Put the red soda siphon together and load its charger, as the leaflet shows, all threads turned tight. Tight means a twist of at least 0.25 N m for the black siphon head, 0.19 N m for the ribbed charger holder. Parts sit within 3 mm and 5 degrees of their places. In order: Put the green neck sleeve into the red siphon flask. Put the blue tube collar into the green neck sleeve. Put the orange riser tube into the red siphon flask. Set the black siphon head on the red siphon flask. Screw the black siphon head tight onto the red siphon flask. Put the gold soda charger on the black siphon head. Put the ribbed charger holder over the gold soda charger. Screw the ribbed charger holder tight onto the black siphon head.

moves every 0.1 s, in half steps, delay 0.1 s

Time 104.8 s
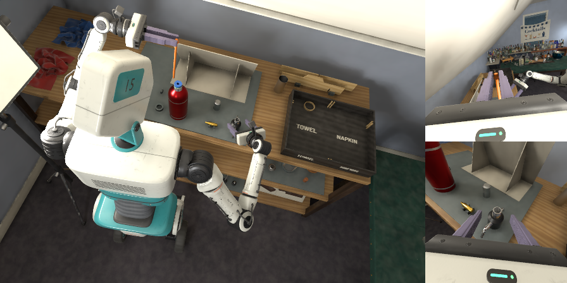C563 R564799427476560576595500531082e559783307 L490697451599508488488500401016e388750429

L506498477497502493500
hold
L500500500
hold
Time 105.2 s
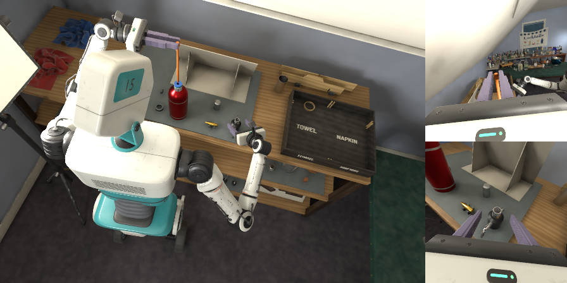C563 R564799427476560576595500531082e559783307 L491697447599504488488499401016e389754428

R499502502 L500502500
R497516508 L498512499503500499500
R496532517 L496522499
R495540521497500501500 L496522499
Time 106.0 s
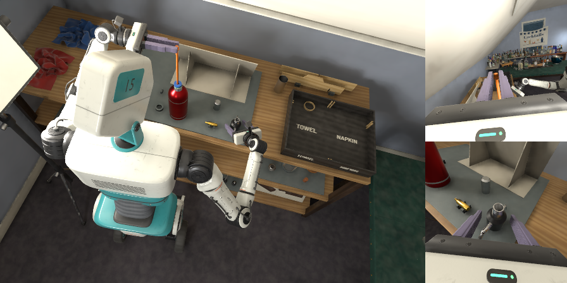C563 R562810432475561575595500531082e558786311 L491701447599504488488500401016e388758426

hold
R500500500
R500500500500502500460
R500500500500502500460
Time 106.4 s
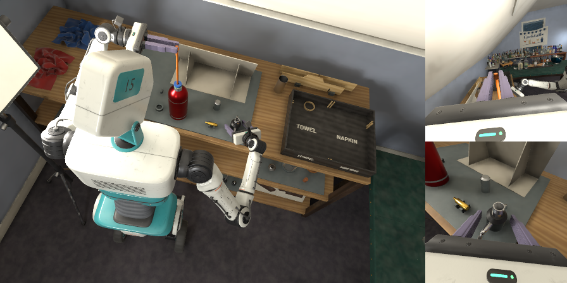C563 R562811433476561576595500531082e557786311 L491701447599504488487500401016e388758426

R500500500500500500460
R500500500500500500460
R500500500500500500460
R500500500500500500490
R500500500500500500490
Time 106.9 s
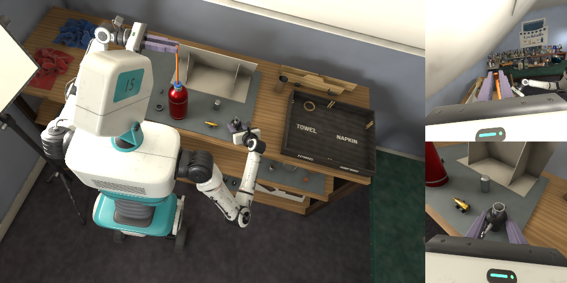C563 R562811433476561576595500530052e557787311 L491701447599504488488500401016e388758426

R500500500500500500490
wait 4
L500524500
L500550500
L502568501
L502578501
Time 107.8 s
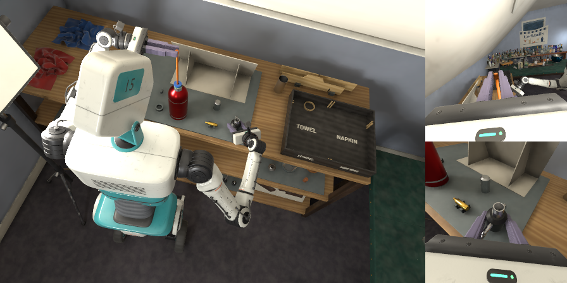C563 R562811433476561576595500530052e557787311 L491711447599503488488500401016e386765423

L500582500
L500584500
L502584501
L502582501
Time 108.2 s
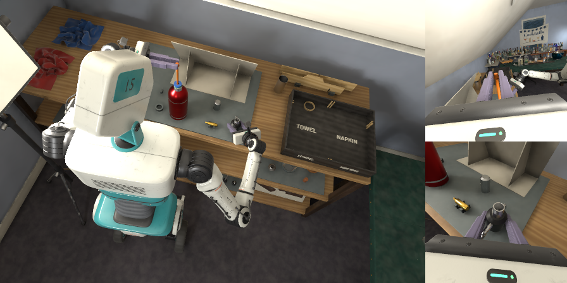C563 R562811433476561576595500530052e557787311 L491727447599503488488501401016e384773417

L500582500
L500580500
L500570500
L500558500
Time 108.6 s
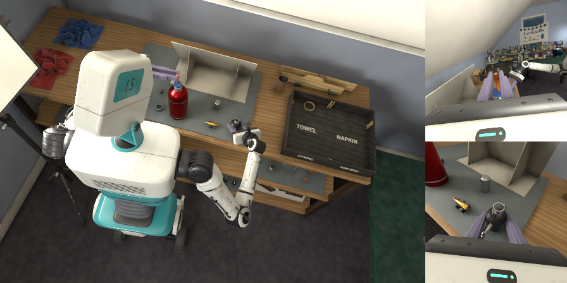C563 R562811433476561576595500530052e557787311 L491744447599503488488501401016e383782409

L500544500
L500530500
L500514500
hold
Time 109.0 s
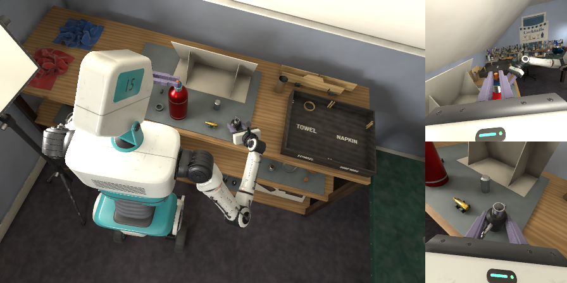C563 R562811433476561576595500530052e557787311 L491753447599503488487501401016e382786404

hold
L500502500500500500519
hold
hold
hold
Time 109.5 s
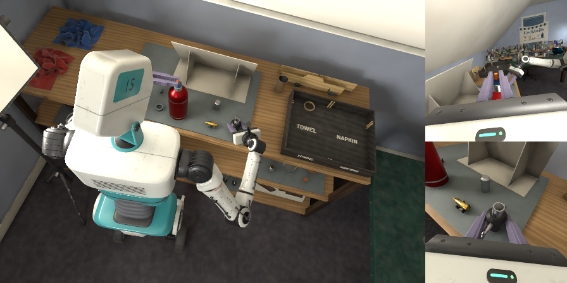C563 R562811433476561576595500530052e557787311 L491753447599503488488501401024e382787404

hold
hold
R500486500 L489490502
R499458502 L468478504
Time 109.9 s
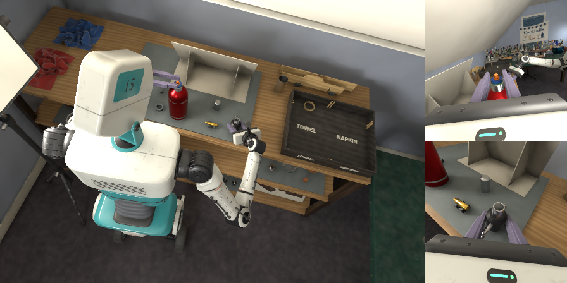C563 R562811432476561576595501530052e557787311 L491753447599503487487500401035e382787404

R485434507502492501500 L456490504502496508522
R460420516503482502500 L460526502500494522500
R440418524502472504500 L470558498500492532540
R426420527501466503500e560466558 L478572497501490534538
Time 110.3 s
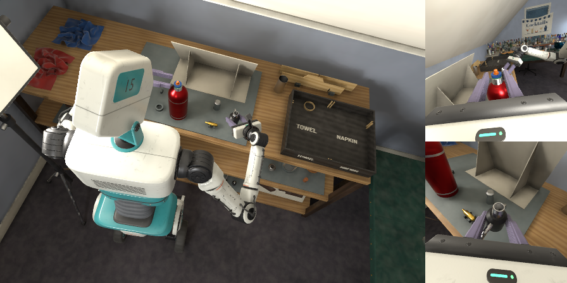C563 R556796435468560574592501538052e563784315 L482755448599514491491499400052e375784405

R421422523501464503500 L481576496501490534538
R417424518499462502500 L481578496501490534500
R417424515500462500500 L480574498502490533520
R420424513502462501500 L481570496502490533500
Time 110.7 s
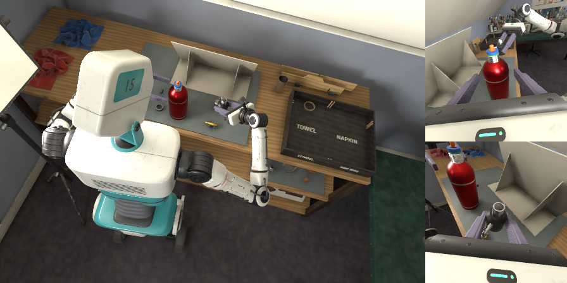C563 R538780440449560562578502562052e575775329 L478772447592539499499499400111e367781404

R422422511502462501500 L483558496501492527508
R423418510503462499500 L487540498501494520500
R421418509506464499500e497478600 L491524499499498512500
R421420509506464502500 L497510498499500504500
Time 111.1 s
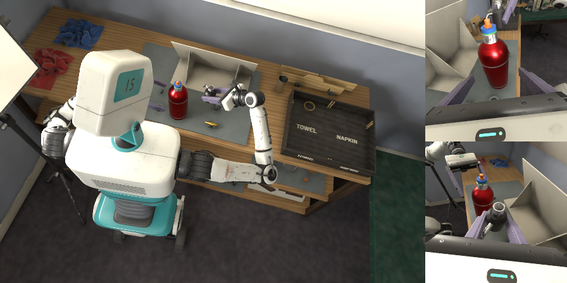C563 R519760442433560544555500584052e581764355 L475783446583555504505500400128e364779404

R417424511506464502500
R413430513504462501500
R411446516503464499500
R411466516500466500500
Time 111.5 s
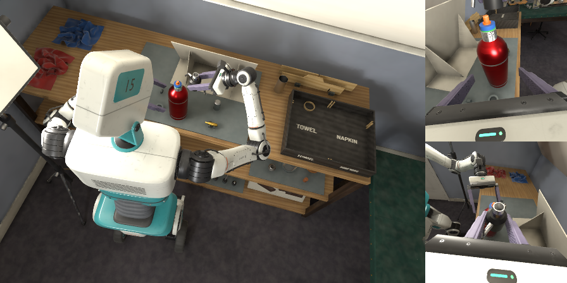C563 R503747445424559527532498595052e576760374 L475784446583556504505500400128e364779404

R422482514498472499500
R442494511498480499500
R467498506500490500500 L500500500
R489500502499496502500
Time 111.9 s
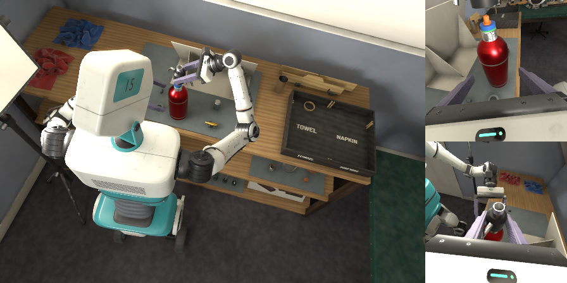C563 R487744447421560511513500599052e565756391 L475784446583556504505500400128e364779404

hold
R500500500500500500500
hold
R500504500
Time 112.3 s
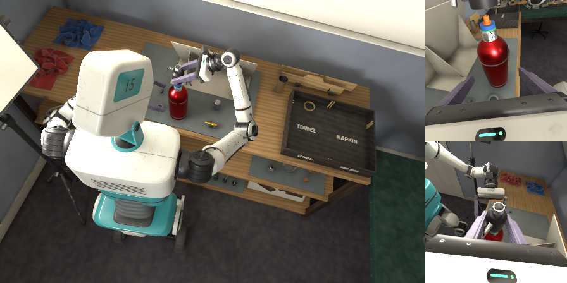C563 R487744448421560510512500599052e564755392 L475784446583556504505500400128e364779404

R499516502499500497500
R501524503
R500524500
R500526500
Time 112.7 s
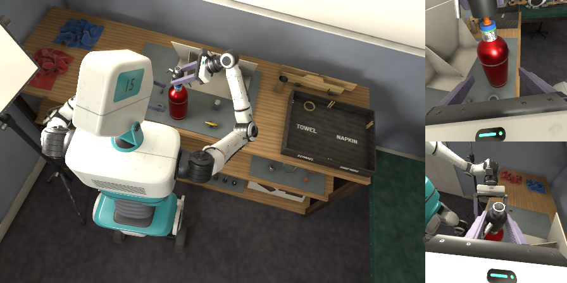C563 R487747448421561510512500599052e564756392 L475784446583556504505500400128e364779404

R500526500
R500526500
R500526500
R500520500
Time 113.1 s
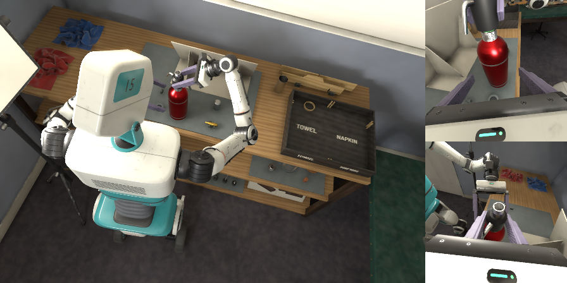C563 R487753448421561510512500599052e564760389 L475784446583556504505500400128e364779404

hold
hold
R500498500501500498500
hold
R500498500501500498512
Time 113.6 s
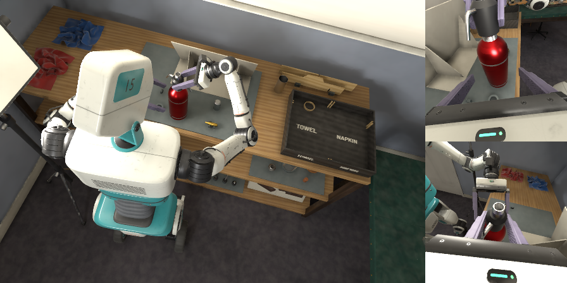C563 R487755448421561510512500599052e564761388 L475784446583556504505500400128e364779404

hold
hold
hold
hold
hold
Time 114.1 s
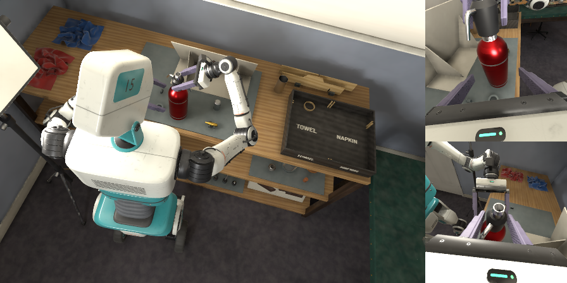C563 R487755448422561510512500599064e564761388 L475784446583556504505500400128e364779404

R502500501499500494500 L513504502
R503498499497500486500 L538510502
R501496498498500479500 L558514504
R500492500497500473500 L571518506
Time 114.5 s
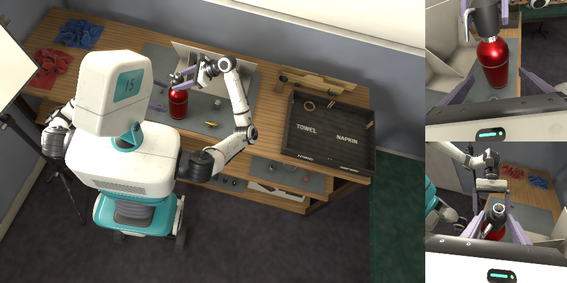C563 R487755448425565509512500599064e564759390 L478785447583556504505500400128e367780405

R502492501496500468500 L567516505
R504490501495500465500e487432537 L551512504
R504488498496500463500e490424532 L530506502502498501460
R506488499498500464500e488422528 L513502499502500501460
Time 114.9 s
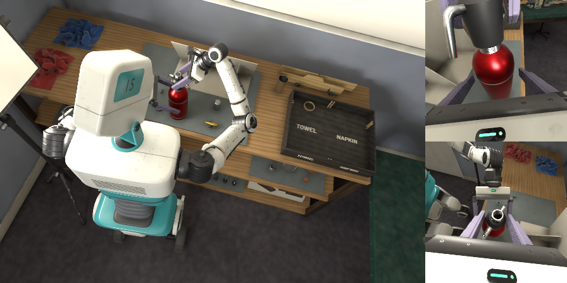C563 R487753448442581507512500599064e561747398 L492788448583556504505500400128e378781409

R504488501497500466500e483422525 L502500501500500500460
R504488501495500465500e477422523 L499500502500500500460
R506488499496500463500e468428522 L498500499500500500460
R506486499497500466500e465430519 L498500499500500500490
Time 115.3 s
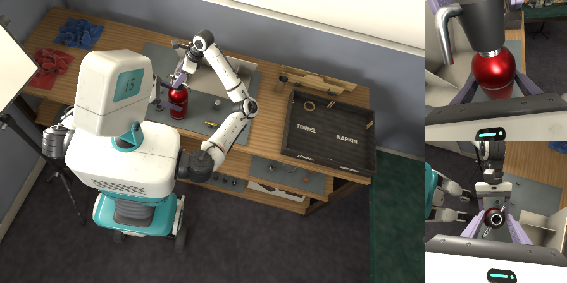C563 R488751448466594504512500599064e557730404 L494788448583556504505500400093e380781409

R506484499498500467500e463430515 L498500499500500500490
R504484498497500469500e464436509 L498500499500500500490
R503488499497500473500e467446506
R503492502498500482500e476460503
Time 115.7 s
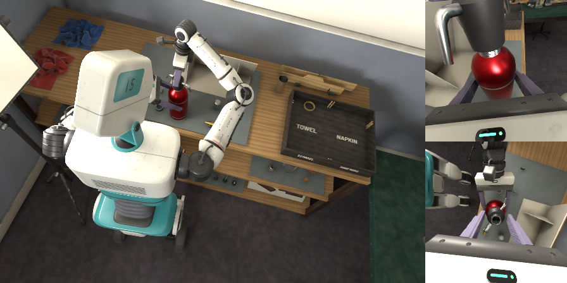C563 R490747448493600501512500599064e547712407 L494788448583556504505500400093e379781409

R503496499500500490500
R501498498501500496500
hold
hold
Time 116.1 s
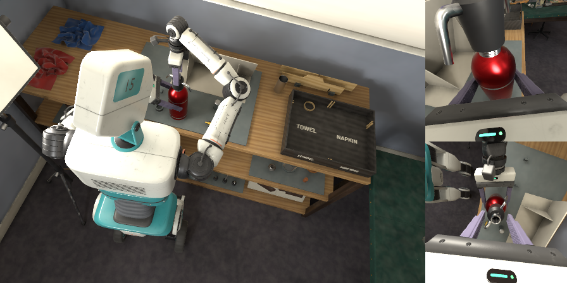C563 R490746448501600500512500599064e546709408 L494788448583556504505500400093e379781409

R499500502500454500500e505472489 L498502499500504500500
R500500500500408500500e510446478 L498502499500508500500
R500498500500394500500e508438474 L498502499500510500500
R500500500499394502500e503458482 L500502500500510500500
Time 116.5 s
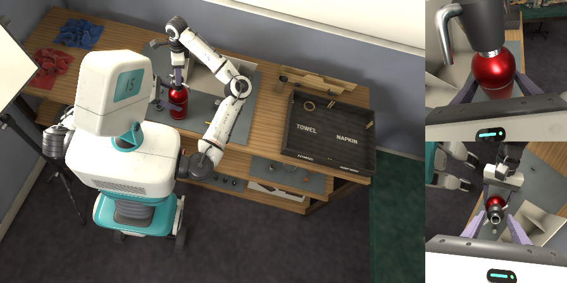C563 R490746448501600500478500598064e547703405 L494788447583556502502500400093e380781409

R500500500497392501500e498480492 L499502502500510500500
R500500500498392499500e499494497 L502502501500510500500
R499500502500392500500 L502502501500510500500
R502500501500392500500e500500500 L503502499500510500500
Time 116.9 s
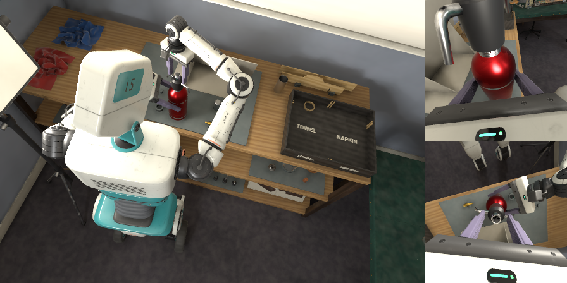C563 R490746447501600500414501551064e547698403 L493788447583556495494500400093e381779411

R502500501500392500500e501492496 L503502499500510500500
R500500500500392500500 L502502497500510500500
R500500500498392499500e498506503 L502502497500510500500
R500500500498392499500e497492498 L502502497500510500500
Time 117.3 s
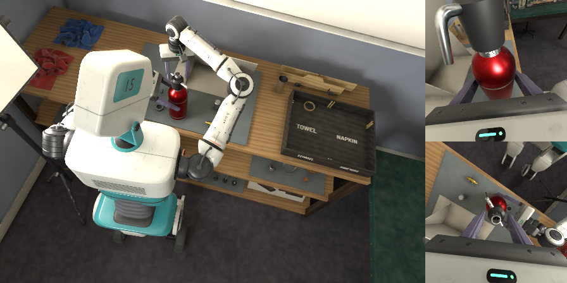C563 R490746448500600500404500471064e547698403 L493788447582556489487500401093e382778413

R500500500500392500500 L499502497500510500500
R501500498500394500500e502504501 L499502497500510500500
R502500501498394499500e501494496 L501502498500510500500
R499500502500392500500 L498502499500510500500
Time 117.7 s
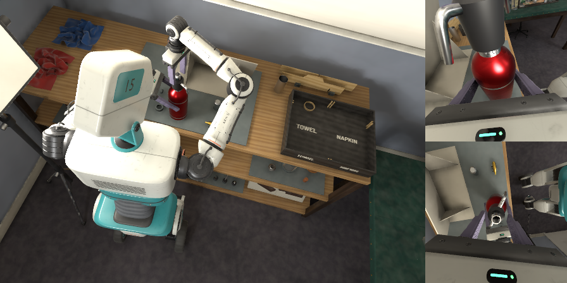C563 R490746447501600500465500406064e547698403 L494788447581556482479500402093e384777414

R500500500500392500500e501506503 L498502499500510500500
R502502501500392500500e499492497 L500502500500512500500
R500500500500392500500 L500502500500510500500
R500500500500392500500e501506503 L500502500502510501500
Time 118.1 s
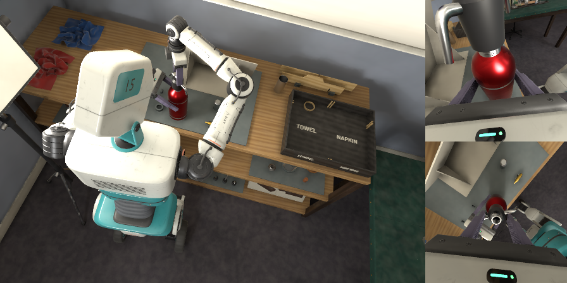C563 R490746448501600500535500406064e547698403 L493788446580556477472500404093e386776416

R502500501500392500500e500498500 L501502498502510501500
R500500500500392500500e499492497 L500502500500510500500
R500500500500392500500 L500502500502510501500
R500500500500394500500e501514506 L500502500502510501500
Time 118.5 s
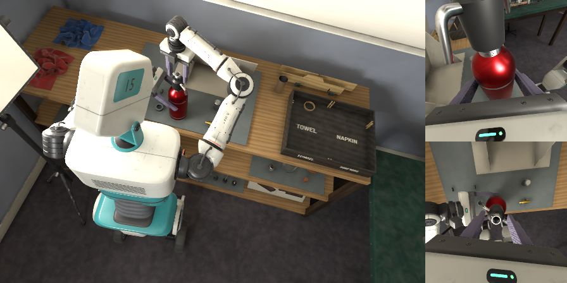C563 R490746448501600500593499463064e547698403 L493788446578556471465500406093e388774417

R500500500498394499500 L500502500501510503500
R499502502500398500500e499510504 L498502499502510501500
R500514500500422500500 L498502499500508500500
R501524498500448500500
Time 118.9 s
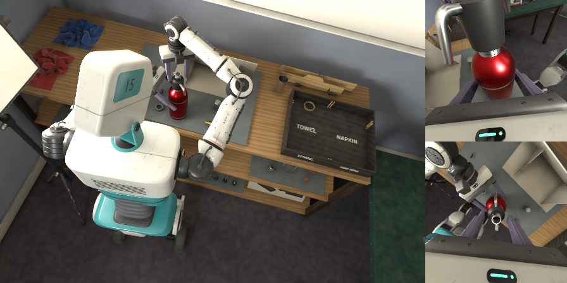C563 R490746448501600500591499540064e547701404 L493788446575556465458500409093e391772419

R500528500499462502500 L500502500502504501500
R499526502499468502500
R500516500500480500500
R500504500
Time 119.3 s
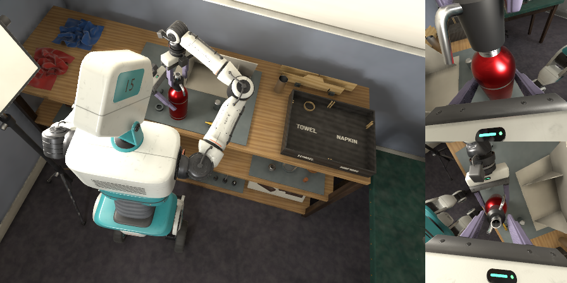C563 R490752448500600500573500568064e548705405 L493788446574556463455500411093e392771420

hold
R499500502500500500460
R500500500500500500460
R500500500500500500460
hold
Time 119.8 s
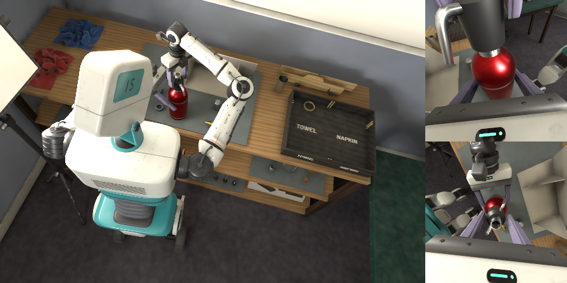C563 R490752448500600500571500571064e548705405 L493788446574556463455500411093e392771420

R500500500500500500460
R500500500500500500490
R500500500500500500490
R500500500500500500490
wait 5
R500500500500546500500 L499502502500496500500
R500500500500592500500e501486496 L499502502500492500500
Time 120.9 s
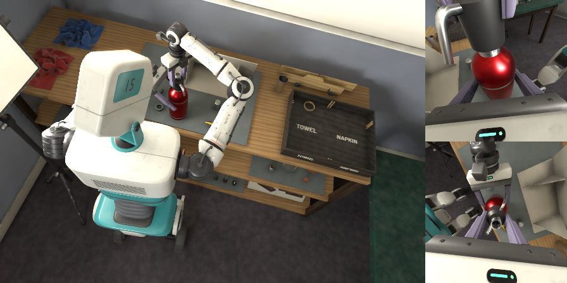C563 R490752447500600500571500571051e549705405 L493788446574556463455500411093e392771420

R500500500500608500500 L501502503500490500500
R502500501500608500500e500484493 L501502503500488500500
R500500500500608500500 L501502503500488500500
R500500500500608500500e500484493 L501502503500488500500
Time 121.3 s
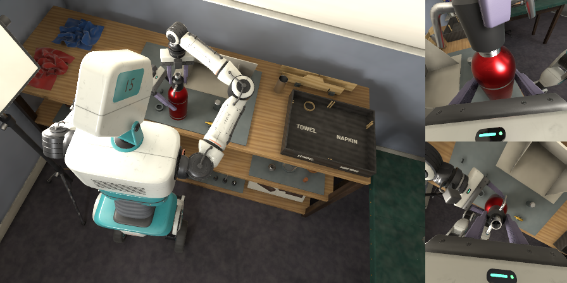C563 R490752447500600500600500503051e549702404 L493788446576556467461500408093e390773418

R500500500500610500500 L501502503500488500500
R500500500500610500500 L501502503500488500500
R500500500500608500500e500482493 L501502503500488500500
R499500502500608500500 L501502503500488500500
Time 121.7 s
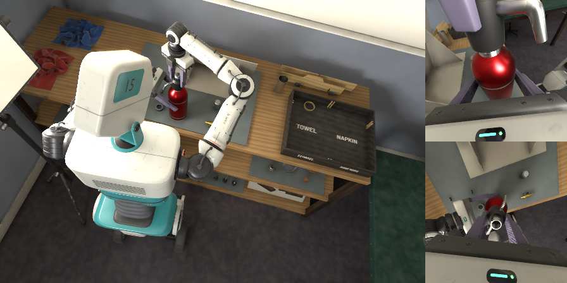C563 R490753447500600500569500428051e548700403 L493788446579556474468500405093e387775416

R500500500500608500500e498480492 L502502501500488500500
R500500500500608500500 L502502501500490500500
R500500500500610500500 L502502501500490500500
R502500501500610500500e494478491 L502502501500488500500
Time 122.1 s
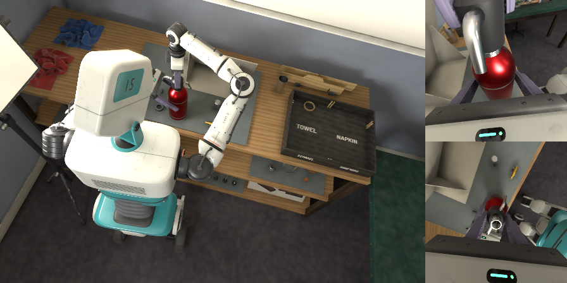C563 R490753447500600500494500400051e548695401 L493788447581556480476500403093e385776415

R501500503500608500500 L502502501500488500500
R499500502500608500500 L502502501500490500500e488502496
R499500502500608500500 L500502500500490500500
R500500500500608500500e492476490 L501502498500490500500
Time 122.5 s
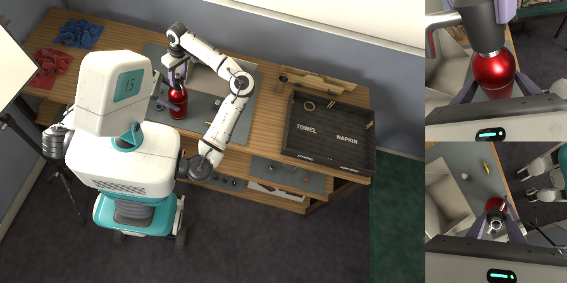C563 R490753447500600500422500437051e547691399 L494788447582556488485500401093e382778413

R500500500500608500500 L501502498500490500500
R500500500500608500500 L501502498500490500500
R501500503500610500500e488476489 L500502500500490500500
R501500503500610500500 L500502500500490500500
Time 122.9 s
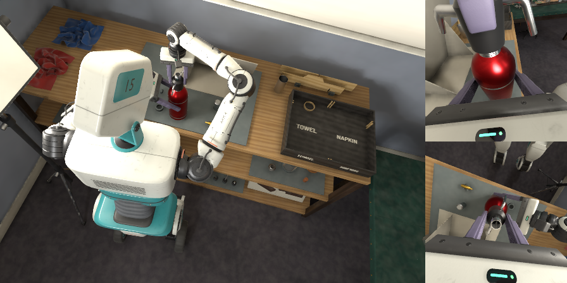C563 R490753447500600500401500515051e546687397 L494788447583556494493500400093e380779412

R500500500500608500500e486474488 L500502500500490500500
R500500500500608500500 L498502499500490500500
R500500500500608500500e485476487 L500502500500490500500
R502500501500608500500 L500502500500490500500
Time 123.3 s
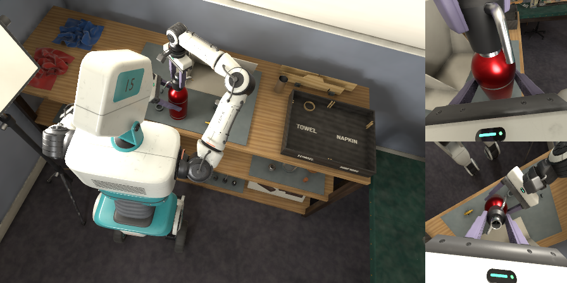C563 R490753447500600500444500583051e543681394 L494788448583556501501500400093e379780410

R502500501500608500500e479474485 L500502500500490500500
R502500501500602500513 L499500502500490500500
R500500500500564500500
hold
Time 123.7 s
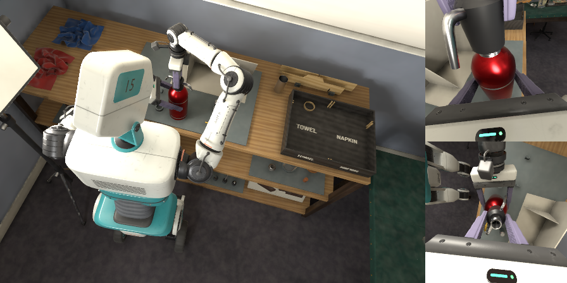C563 R490753447499600500522500598051e539676391 L494788448582556507508500400093e379781409

hold
hold
R500494500
R500488500500494500500
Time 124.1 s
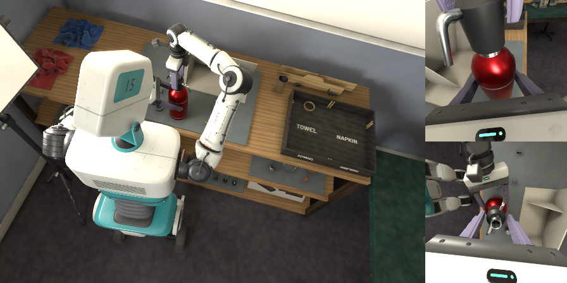C563 R490753447500600500531500595064e539675391 L494788448582556507509500400093e378781409

R500486500500492500500
R500486500500494500500 L500502500
R499486502500494500500
R499488502500494500500
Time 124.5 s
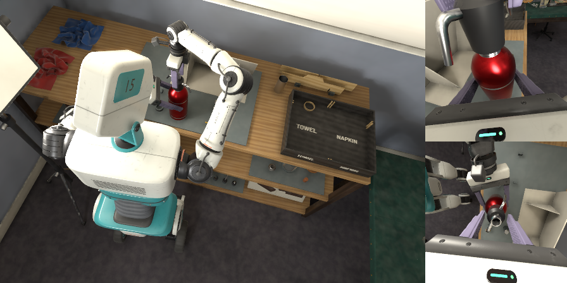C563 R490750447499600500526500596064e539675390 L494788448582556507509500400093e378781409

R500494500
hold
hold
R500494500498484499500 L498502499500502500500
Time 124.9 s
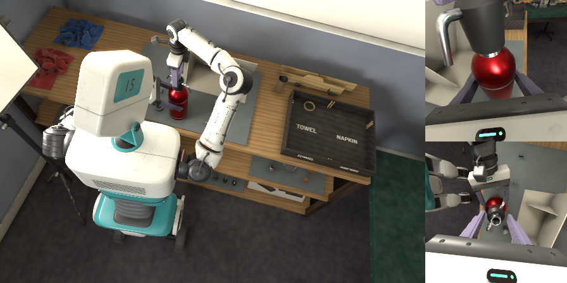C563 R490749448499600500524500597064e539675390 L494788448582556507509500400093e378781409

R500490500500464500500e501502503 L498502499500504500500
R499492502500434500500e508508506 L498502499500508500500
R500496500500406500500e514518512 L500502500500510500500
R500502500500394500500 L499502502500510500500
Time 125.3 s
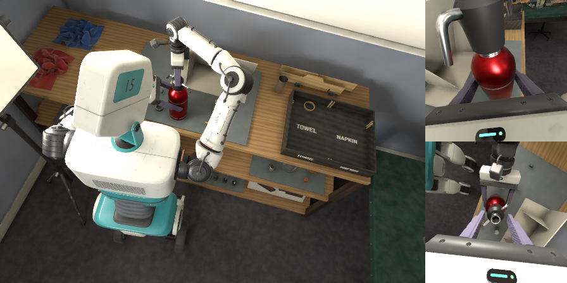C563 R490747447500600500486500599064e540676391 L494788447583556504505500400093e379781409

R500502500500392500500 L499502502500510500500
R499500502500392500500e511522515 L502502501500510500500
R499500502500392500500 L503502499500510500500
R502502501500390500500e508522513 L503502499500512500500
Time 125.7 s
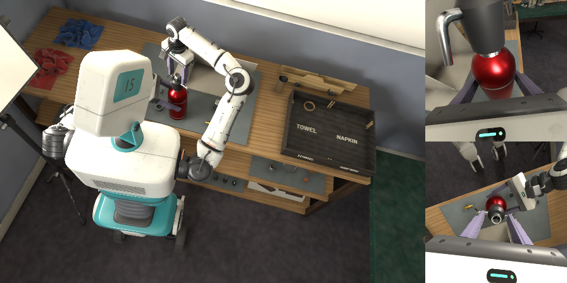C563 R490747447500600500418500557064e543682394 L493788447583556498497500400093e379779411

R503502499500396500500 L504502498500512500500
R500500500500422500500 L504502498500508500500
R500500500500450500500 L502502497500506500500
R500500500501462498500
